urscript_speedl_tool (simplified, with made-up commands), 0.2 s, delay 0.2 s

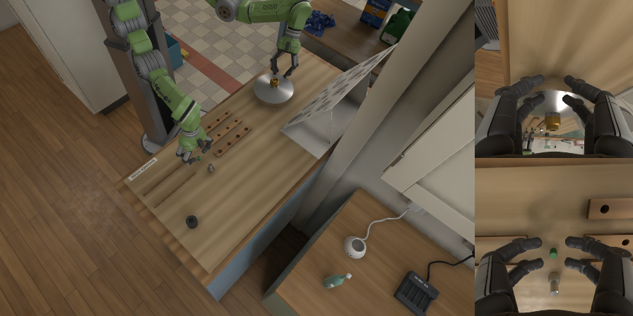R -137 924 539, 0 100 0, 69 0 72, 32, tips 18 -24 131, 18 24 131, -18 24 130, -18 -24 130. L 208 904 944, -18 90 -39, 91 0 -41, 30, tips 18 23 146, 18 -23 147, -18 -23 147, -18 23 146. Base. Camera 1835, 2 87 49, 100 -2 0

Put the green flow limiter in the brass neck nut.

right: speedl(in_tool([0.005, -0.004, 0.036, 0.00, 0.00, 0.00]), a=5)
right: rq_move(208)
right: set_thumb([0.000, 0.028, 0.003])
right: set_index([0.000, -0.023, 0.001])
right: set_middle([0.000, -0.026, 0.000])
right: set_ring([0.000, 0.025, 0.001])
left: speedl(in_tool([0.000, 0.000, 0.000, 0.00, 0.00, 0.00]), a=5)
left: rq_move(193)
left: set_thumb([0.000, 0.000, 0.000])
left: set_index([0.000, 0.000, 0.000])
left: set_middle([0.000, 0.000, 0.000])
left: set_ring([0.000, 0.000, 0.000])
set_base([0.000, 0.000, 0.00])
